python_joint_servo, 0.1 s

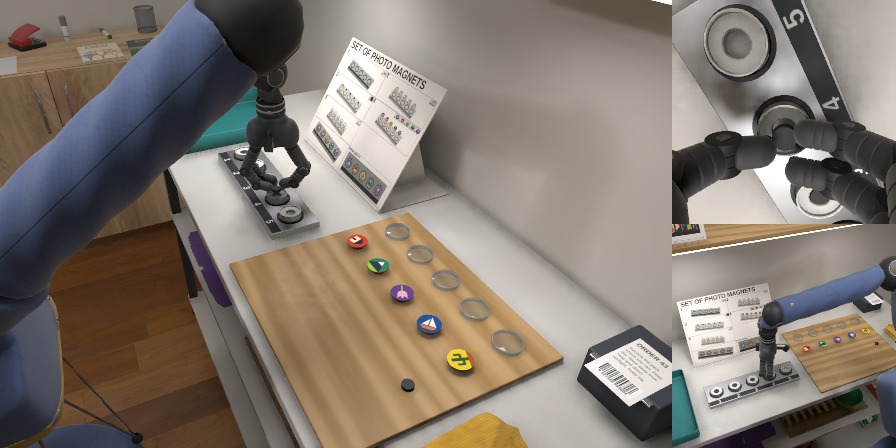R joints 129 8 -113 103 -65 33 35, 673 121 48, 1 1 -100, -86 50 0, 9, tips 0 -17 159, 15 16 161, -15 12 159. Torso joints 372. Base. Camera 338 -868 672, 36 74 -57, 90 -44 0
arm.servo_j([2.255, 0.140, -1.966, 1.797, -1.128, 0.584, 0.611])
arm.gripper.move(0.009)
arm.move_thumb(0.000, -0.017, 0.159)
arm.move_index(0.015, 0.016, 0.161)
arm.move_middle(-0.015, 0.012, 0.159)
torso.move(0.372)
base.move(0.000, 0.000, 0.000)

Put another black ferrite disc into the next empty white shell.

arm.servo_j([2.245, 0.139, -1.968, 1.801, -1.125, 0.572, 0.616])
arm.gripper.move(0.000)
arm.move_thumb(0.000, -0.014, 0.158)
arm.move_index(0.015, 0.011, 0.159)
